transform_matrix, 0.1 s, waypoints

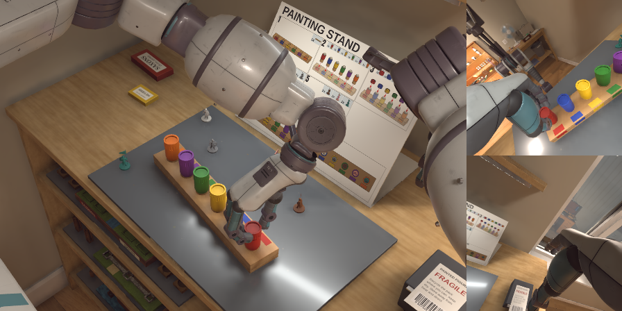R 704 -208 400, 12 1 -99, 99 -10 12, 119, tips 21 -14 152, 30 130 154, 6 130 155. L 557 59 98, 0 -1 -100, 98 -19 0, 22, tips 22 -36 153, 34 -79 155, 8 -78 153. Camera 55 -473 997, 46 55 -70, 76 -65 0
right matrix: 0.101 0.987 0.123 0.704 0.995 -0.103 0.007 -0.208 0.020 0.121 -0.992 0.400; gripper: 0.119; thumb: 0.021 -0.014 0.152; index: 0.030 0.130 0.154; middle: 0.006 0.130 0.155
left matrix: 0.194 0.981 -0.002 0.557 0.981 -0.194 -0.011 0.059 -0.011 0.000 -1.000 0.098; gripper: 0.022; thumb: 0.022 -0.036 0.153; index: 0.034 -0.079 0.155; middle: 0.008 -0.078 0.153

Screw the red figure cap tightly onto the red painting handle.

right matrix: 0.093 0.988 0.123 0.706 0.995 -0.094 0.009 -0.207 0.021 0.122 -0.992 0.400
left matrix: 0.374 0.928 -0.005 0.557 0.928 -0.374 0.001 0.060 -0.001 -0.005 -1.000 0.092; gripper: 0.008; thumb: 0.024 -0.064 0.143; index: 0.032 -0.063 0.150; middle: 0.008 -0.068 0.150
